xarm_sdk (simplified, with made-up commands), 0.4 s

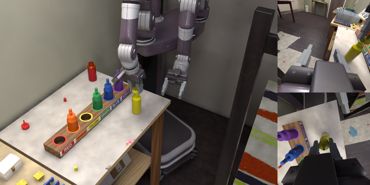R 257 -384 136, -8 26 -96, 97 26 -1, 33. L 347 -253 96, 52 -82 -26, -84 -54 0, 68. Base. Camera 1146 -1083 997, -61 49 -62, 63 78 0
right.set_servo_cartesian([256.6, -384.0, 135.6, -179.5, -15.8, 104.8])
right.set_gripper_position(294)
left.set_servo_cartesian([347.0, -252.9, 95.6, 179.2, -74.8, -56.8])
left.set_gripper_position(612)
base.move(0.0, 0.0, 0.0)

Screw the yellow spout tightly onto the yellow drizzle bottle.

right.set_servo_cartesian([258.6, -383.9, 121.6, -180.7, -17.1, 105.1])
right.set_gripper_position(0)
left.set_servo_cartesian([347.0, -252.7, 95.6, 179.2, -74.8, -56.8])
base.move(0.0, 0.1, 0.0)
